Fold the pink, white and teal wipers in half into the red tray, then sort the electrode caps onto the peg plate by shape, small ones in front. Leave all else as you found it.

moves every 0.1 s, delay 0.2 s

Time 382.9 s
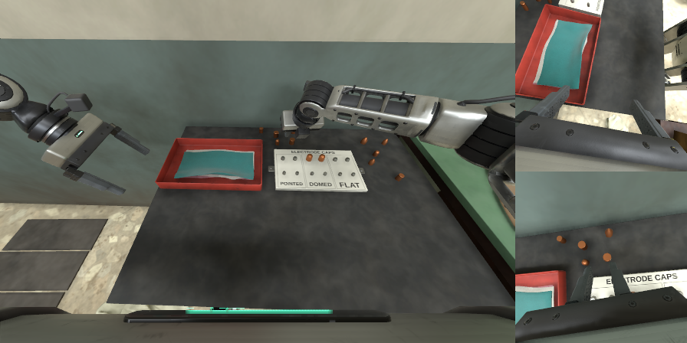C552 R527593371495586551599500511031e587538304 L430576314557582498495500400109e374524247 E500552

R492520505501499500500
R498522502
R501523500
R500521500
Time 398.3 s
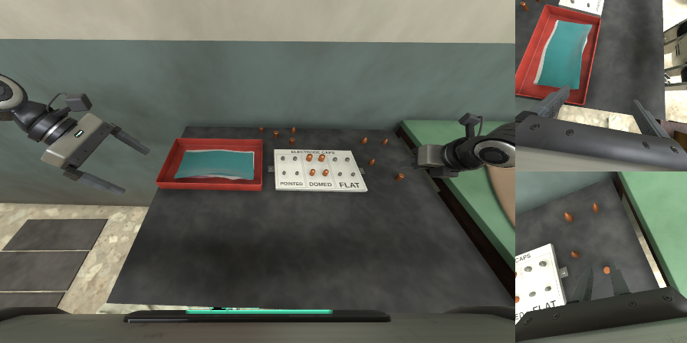C552 R616596336507586551599500486029e633525243 L430576314557582498495500400109e374524247 E500552

R500523499
R500521500
R500516500
R500509500
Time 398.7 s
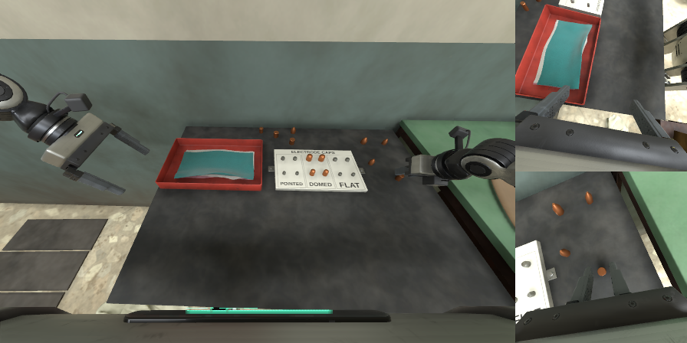C552 R616605336507586551599500486029e633527245 L430576314557582498495500400109e374524247 E500552

R500504500
hold
hold
hold
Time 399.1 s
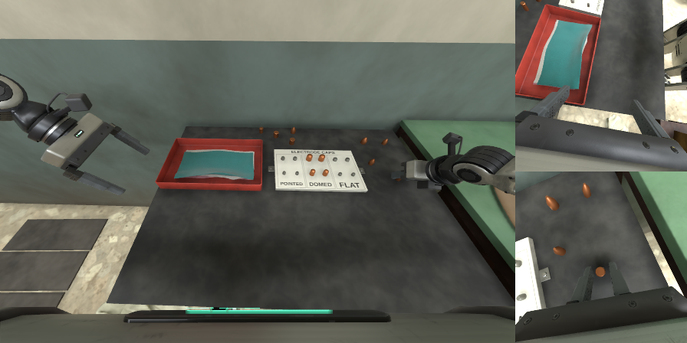C552 R616608335507586551599500486029e632528246 L430576314557582498495500400109e374524247 E500552

R499499500500500500471
hold
R500500500
hold
hold
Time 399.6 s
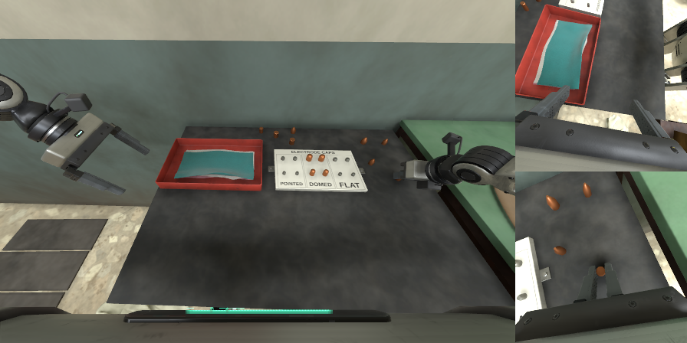C552 R616608335507586551599500486015e632528246 L430576314557582498495500400109e374524247 E500552

hold
R500496500
R500492500
R500485500
R500479500
R500476500
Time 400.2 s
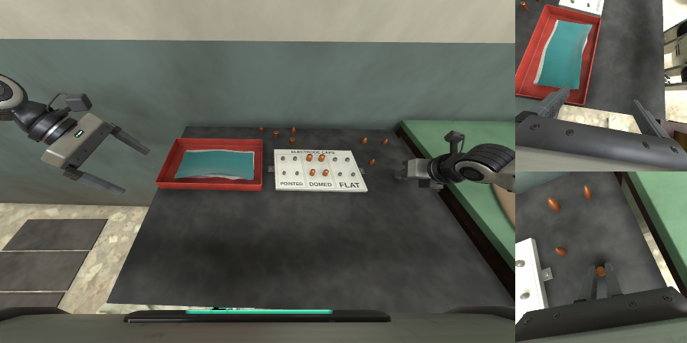C552 R616604335507586551599500485015e633527245 L430576314557582498495500400109e374524247 E500552

R497476500
R488480501500499500500
R479485502500498500500
R466492502500496500500
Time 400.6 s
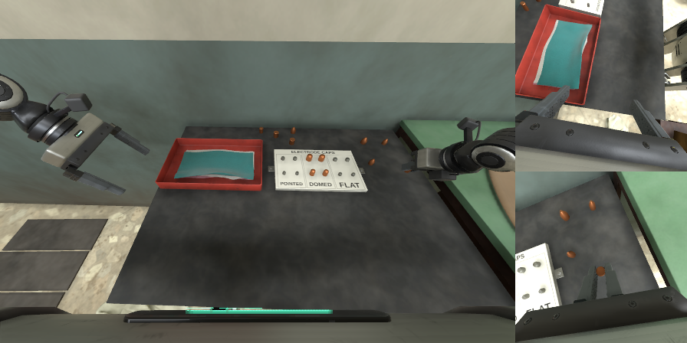C552 R613594335507586551599500486015e633525243 L430576314557582498495500400109e374524248 E500552

R457497503500495500500
R453500503500495500500
R453500502500495500500e497503524
R453501502500495500500e494504527
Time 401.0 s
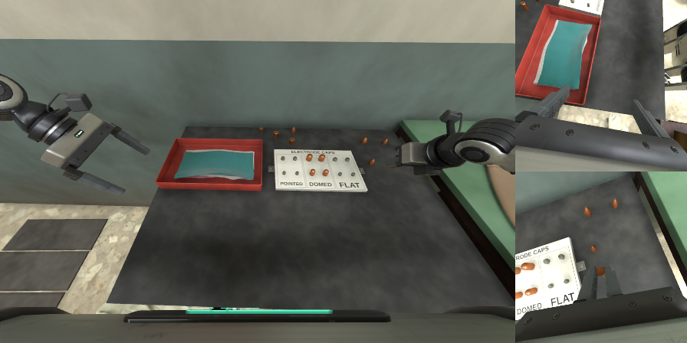C552 R595593336504586551600500493015e632527249 L430576314557582498495500400109e374524247 E500552

R457501503500495500500
R469508501
R484511500500498500500
R494515499
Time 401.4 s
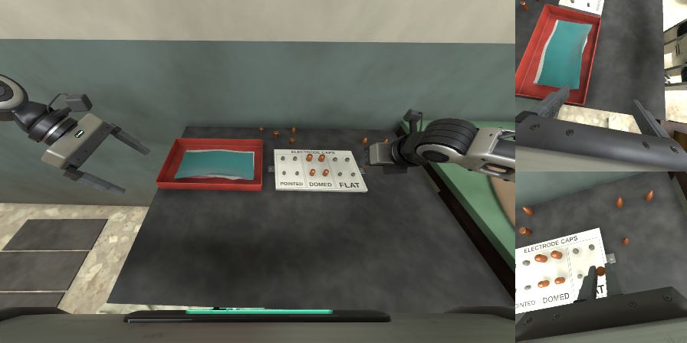C552 R580594337501586551600500498015e629530259 L430576314557582498495500400109e374524247 E500552

R498515500
R500511501
R501507500
hold
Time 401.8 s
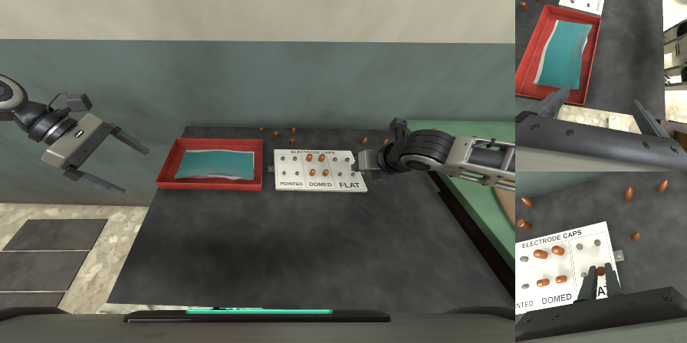C552 R579600337501586551600500499015e629532261 L430576314557582498495500400109e374524247 E500552

R500501500
hold
hold
R500502499
R499504499
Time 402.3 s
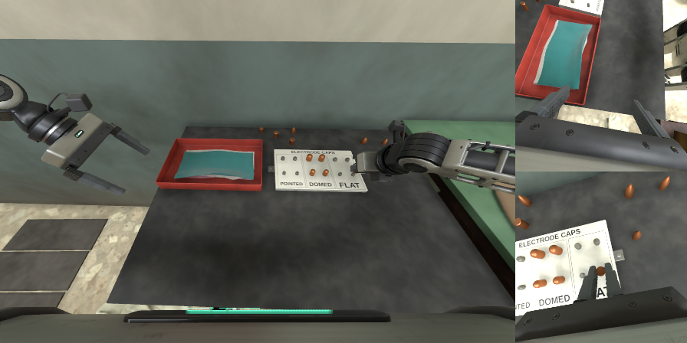C552 R579600337501586551600500499015e628532261 L430576314557582498495500400109e374524247 E500552

R499506500
R500507500
R500506500
R500505500
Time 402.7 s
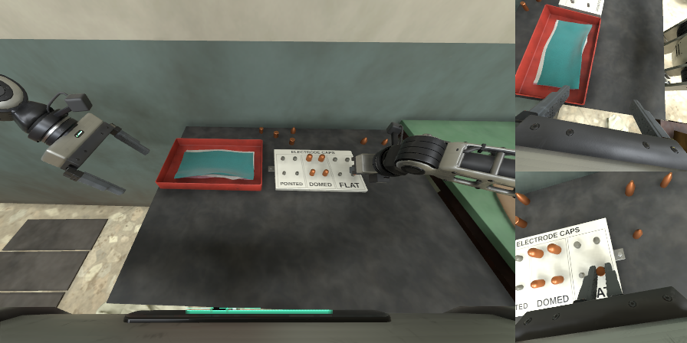C552 R579603337501586551600500499015e628533261 L430576314557582498495500400109e374524247 E500552

R500505500
R500505500
R500503500
hold
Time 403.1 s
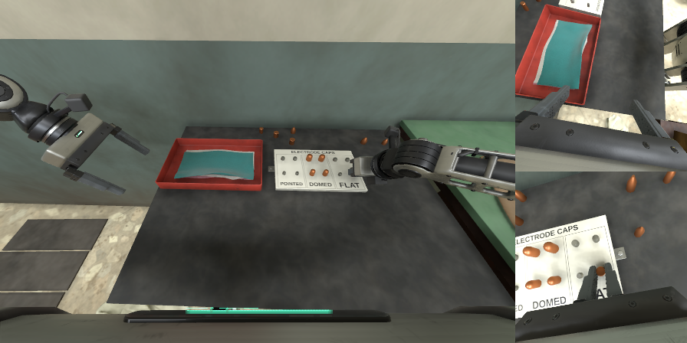C552 R579605337501586551600500499015e628534262 L430576314557582498495500400109e374524248 E500552

hold
R500501500500500500510
R500500500500500500508
R500497500
R500492500
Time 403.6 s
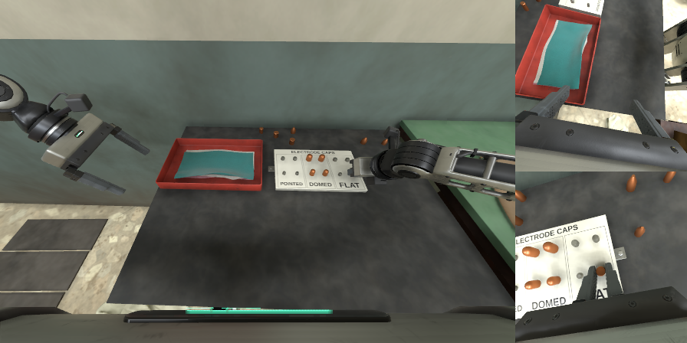C552 R579605337500586551600500499023e628534262 L430576314557582498495500400109e374524247 E500552

R501486500
R500481500
R499476500
R497476502500500500503
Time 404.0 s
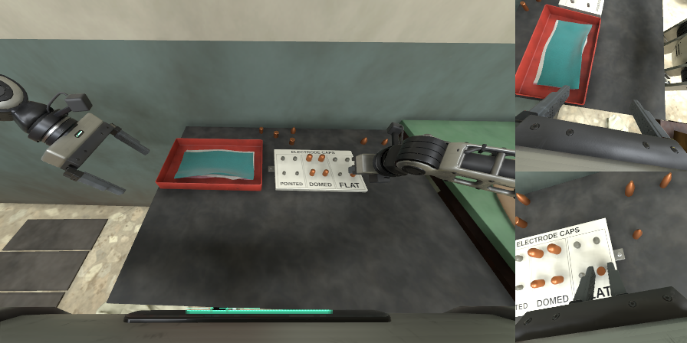C552 R578598337500586551600500499023e629532261 L430576314557582498495500400109e374524247 E500552

R488483512
R477491522500499500500
R470497528500498500500e483505537
R467499530500498500500e480503539
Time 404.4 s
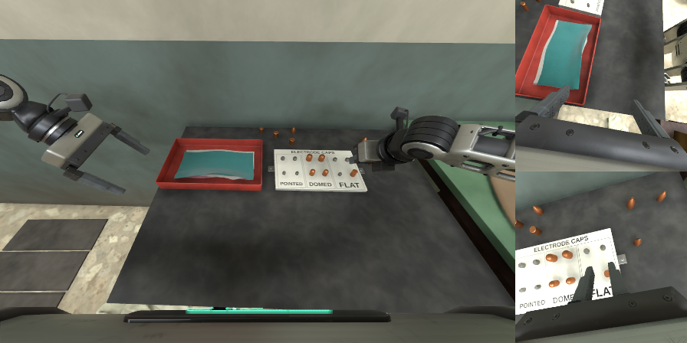C552 R574592341500586552600500500026e627532266 L430576314557582498495500400109e374524247 E500552

R466500531500498500500
R466501531500498500504
R466500531
R466501531500498500500
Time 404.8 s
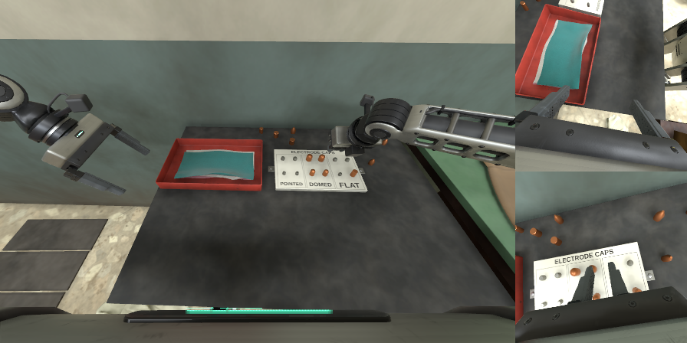C552 R557592356499586551600500503030e616534282 L430576314557582498495500400109e374524247 E500552

R467501531500498500500
R467501531501498500504
R467501530501498500500e467500525
R468502529500498500500
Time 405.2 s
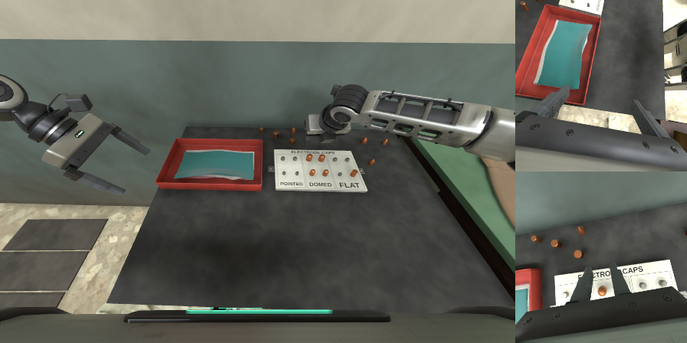C552 R545593367497586551600500505034e603536295 L430576314557582498495500400109e374524247 E500552

R477507521
R486514512501499500500
R495520505
R498522502
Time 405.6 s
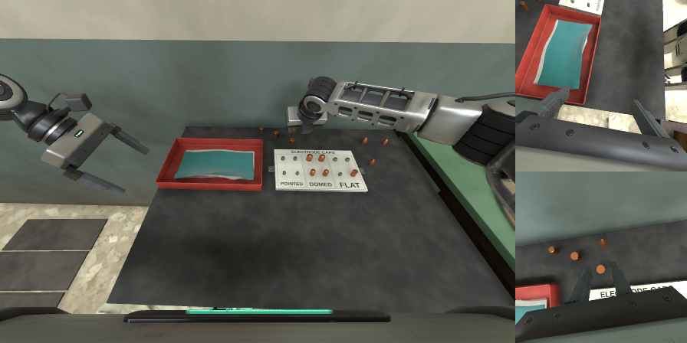C552 R534597376497586551600499508034e591537302 L430576314557582498495500400109e374524247 E500552

R500523500
R501521500
R500516500
R500510500
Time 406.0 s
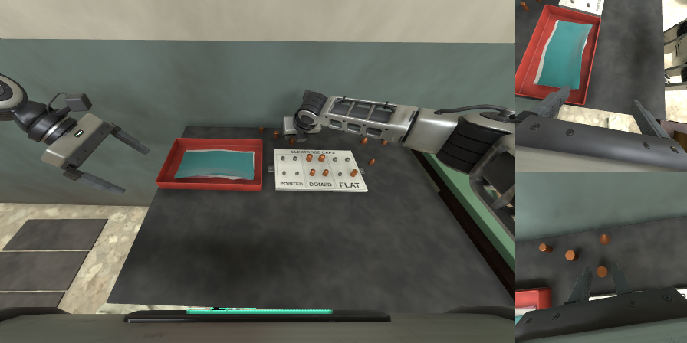C552 R534605377497586551600499508034e589542302 L430576314557582498495500400109e374524247 E500552

hold
hold
R500500500
hold
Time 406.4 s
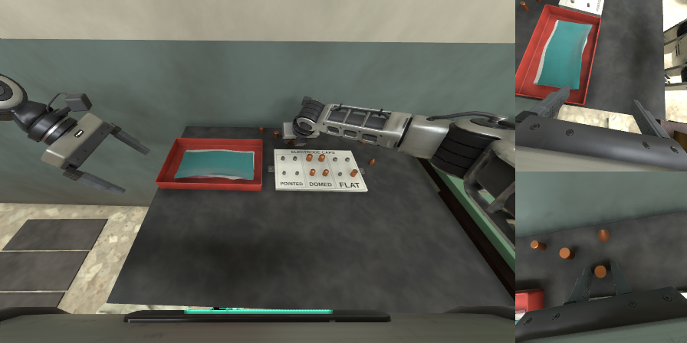C552 R534608377496586552600500508034e588544302 L430576314557582498495500400109e374524247 E500552

R500500500500500501466
hold
hold
hold
hold
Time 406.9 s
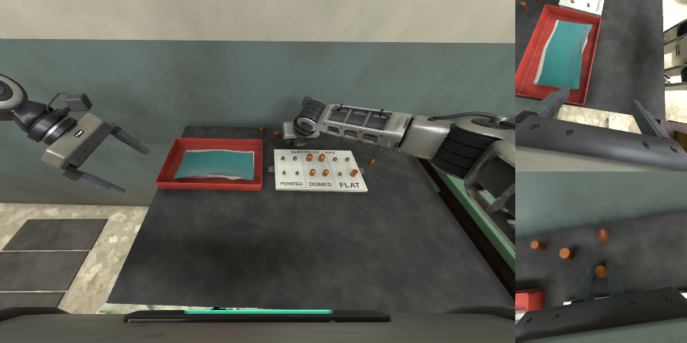C552 R534608377496586552600500508019e589544301 L430576314557582498495500400109e374524247 E500552

hold
R500496500
R500491500
R500484500
R500478500
R501475500e504485502
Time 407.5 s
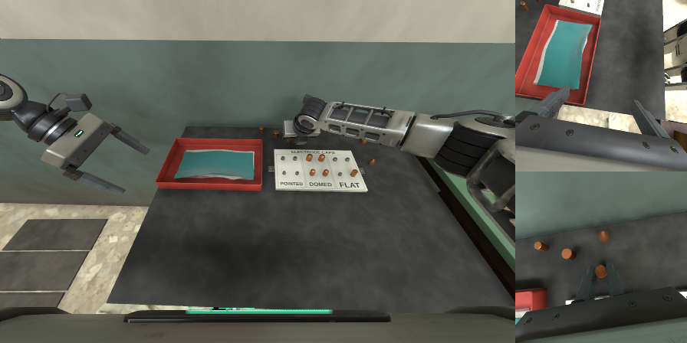C552 R534603377496586552600500508019e590542301 L430576314557582498495500400109e374524247 E500552

R504476498
R512481493
R522486488499501500500
R533493482500502500500
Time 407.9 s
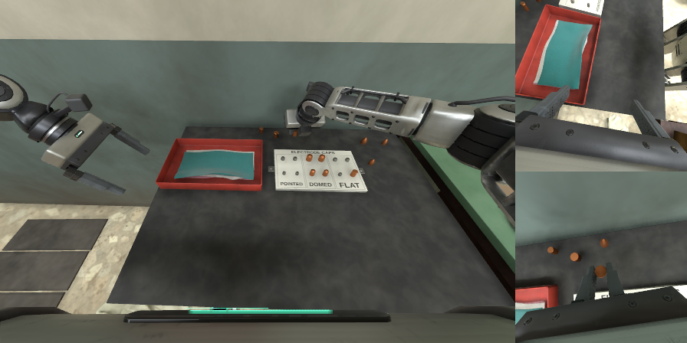C552 R538594375496586552600500508019e593537301 L430576314557582498495500400109e374524247 E500552

R540498479500503500500
R543501477
R542500477499502500500
R542500476500503499500e530493470
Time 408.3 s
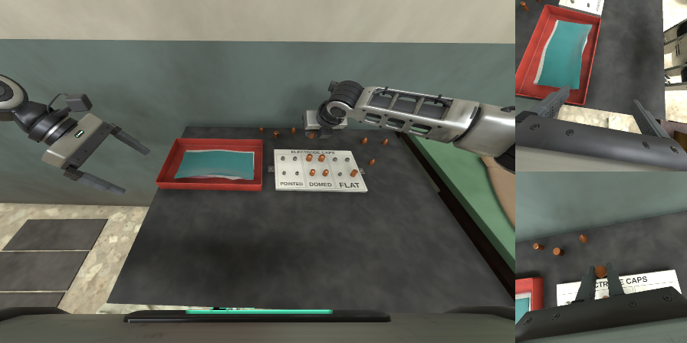C552 R554593366497586552600500504019e607536291 L430576314557582498495500400109e374524247 E500552

R542500477500503499500e529490468
R542500477500502500500
R540502478499502500500
R530506484500502500500
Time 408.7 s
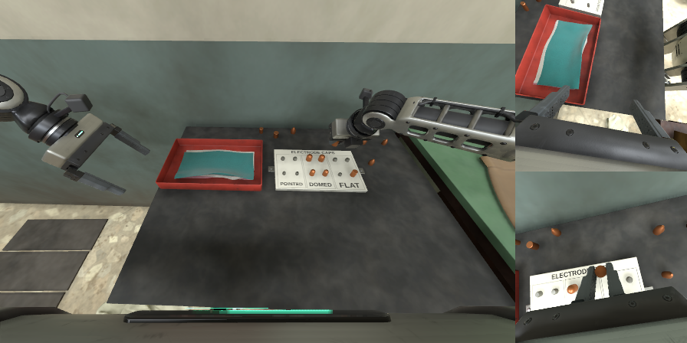C552 R570593357500586552600500501019e620533278 L430576314557582498495500400109e374524247 E500552

R517511491
R507515496
R502515499
R500512500
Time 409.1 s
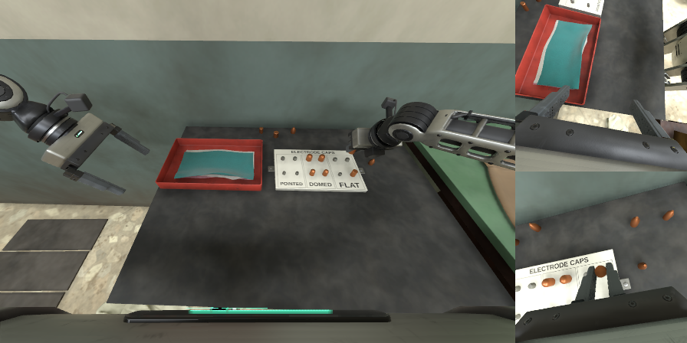C552 R579597353500586552600500499019e624533271 L430576314557582498495500400109e374524247 E500552

R500508500
hold
R500501500
hold
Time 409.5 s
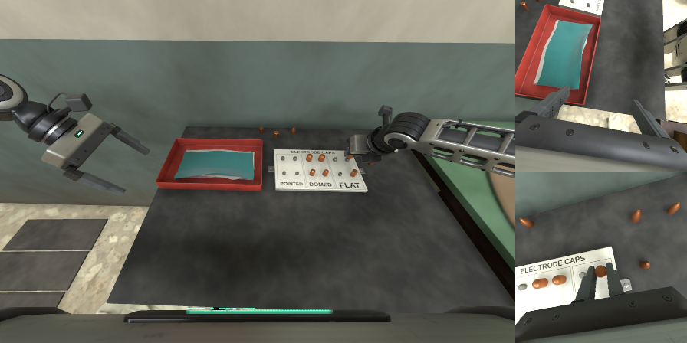C552 R579600353500586552600500499019e624534271 L430576314557582498495500400109e374524247 E500552

hold
R500502500
R499504500
R499506500
R500506500
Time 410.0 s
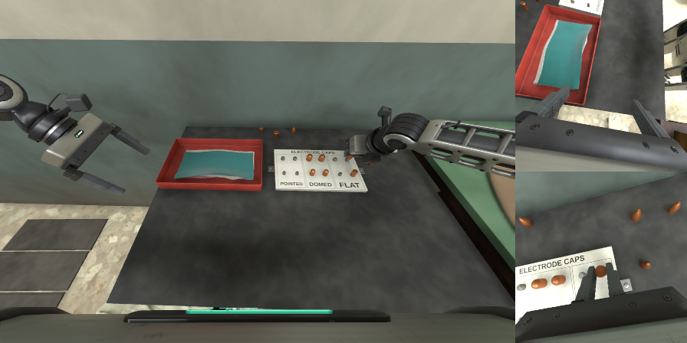C552 R579601353501586552600500499019e624535271 L430576314557582498495500400109e374524247 E500552

R500506500
R500506500
R500505500
R500504500
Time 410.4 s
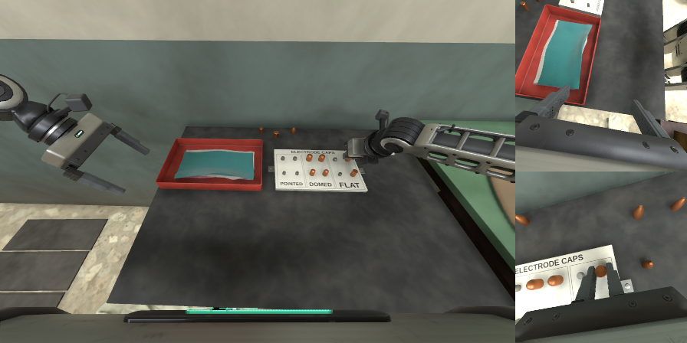C552 R579604353500586552600500499019e623536272 L430576314557582498495500400109e374524247 E500552

R500503500
hold
hold
R500501500499500500510
R500500500499500500508
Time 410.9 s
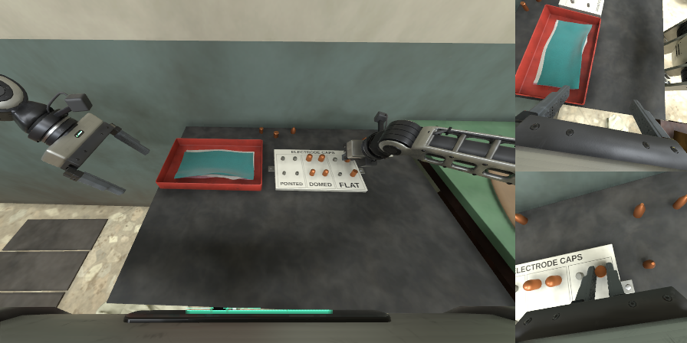C552 R579605353500585552600500499019e623536272 L430576314557582498495500400109e374524248 E500552

R500496500
R500491500
R500485500
R500479500
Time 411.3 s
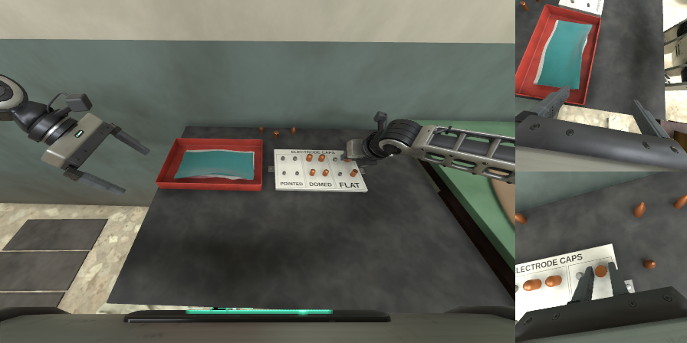C552 R579604353500586551600500499027e623535272 L430576314557582498495500400109e374524247 E500552

R498475501
R494475503
R481483511500498500500e491495517
R467493520500496500503
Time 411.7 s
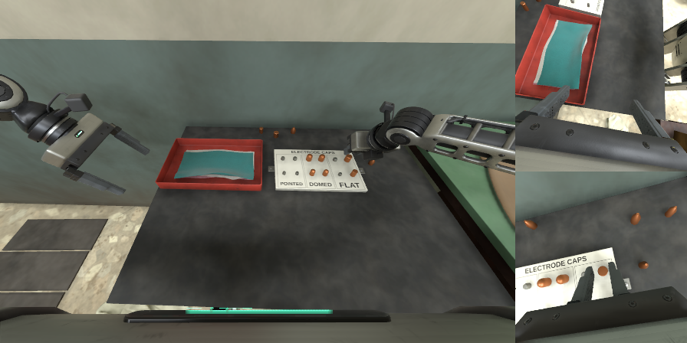C552 R578595353501586551600500499027e624533271 L430576314557582498495500400109e374524248 E500552

R459499525500496500500
R457501525500496500500
R457501524500496500500
R458501524500496500500
